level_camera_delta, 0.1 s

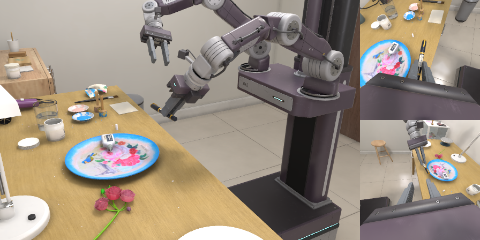R -73 298 1236, 16 56 -81, -88 -29 -38, 40. L -39 401 993, -51 77 37, 78 24 57, 13. Camera 1261, 0 40 92, 100 1 0

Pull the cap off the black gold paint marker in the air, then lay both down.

R481528454515504516500 L479493527493513509487
